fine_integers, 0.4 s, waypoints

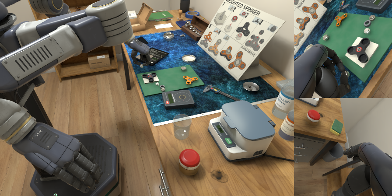R 266 -470 187, 0 0 -100, 94 -34 0, 96, tips 15 -12 123, 21 106 124, 4 106 125, -13 107 122, -28 104 102. L 455 171 45, 0 0 -100, -96 28 0, 2, tips 18 -34 106, 19 -57 108, 7 -44 64, -10 -41 58, -21 -41 53. Base. Camera 429 -732 594, 3 76 -65, 100 -9 -5
26649,-47034,18692,-25711,-17995,14,9600,1495,-1205,12306,2111,10567,12423,395,10634,12532,-1254,10669,12162,-2815,10436,10223,45536,17104,4467,18828,-25140,-78,160,1790,-3399,10639,1906,-5697,10807,666,-4420,6418,-984,-4150,5791,-2123,-4093,5253,0,0,0

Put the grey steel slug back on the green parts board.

26656,-47027,18692,-25708,-17993,6,9600,1492,-1200,12307,2113,10562,12425,393,10631,12533,-1256,10666,12164,-2816,10434,10224,46143,7337,4355,18599,-25377,6,0,1833,-3864,10427,1965,-5354,10603,668,-4429,6419,-1064,-4218,5718,-2091,-4095,5249,-12,20,1
